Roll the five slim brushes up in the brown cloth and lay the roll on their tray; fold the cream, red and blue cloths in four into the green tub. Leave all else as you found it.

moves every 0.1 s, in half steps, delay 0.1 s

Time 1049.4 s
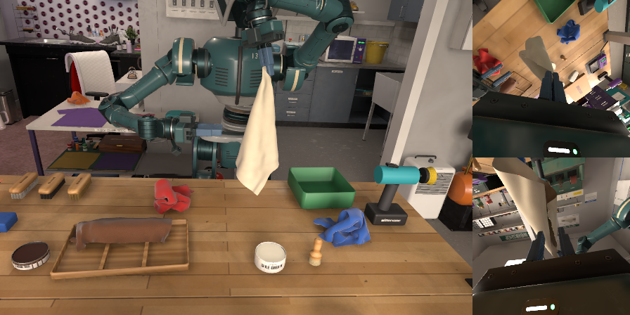C526 R492587477600497498502500600027e390595537 L523544474525594477569466436002e575505520

hold
hold
hold
hold
R513488501498498501500e511506491
R527474501499494503500e520508480
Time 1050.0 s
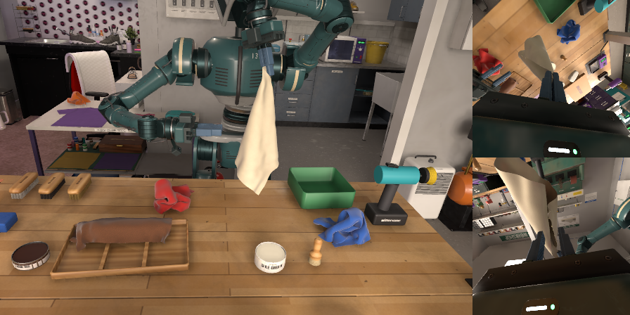C526 R492587477600497498502500600027e390595537 L523544474525594477569466435002e575505520

R538462501501494502500
R544456500501494502497
R546456501499494503497
R546458501499494503500
R545466502501494502500
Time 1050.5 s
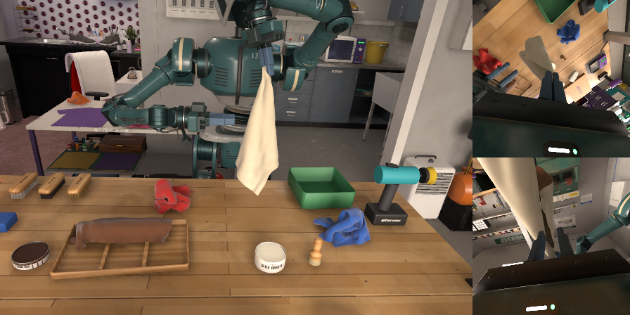C526 R502577478600499503497500600024e396594528 L523544474525594477569466436002e575505520

R542476501501494502500
R539486500e521488473
R537492499
R534498503
R534498503500498500500
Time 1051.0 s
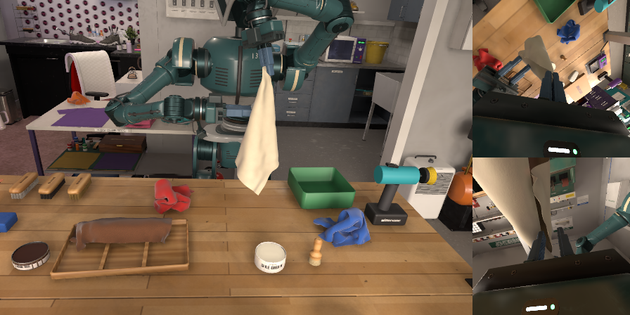C526 R514571478600500507493500600024e403591520 L523544474525594477568466436002e575505520

R531498502
R529498502
R525500502
R518498501
R509500500
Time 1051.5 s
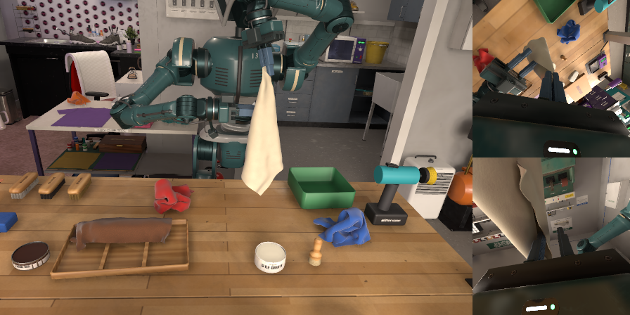C526 R522571479600500508492500600024e409592516 L523544474525594477569466435002e575505520

hold
R500500500
hold
hold
hold
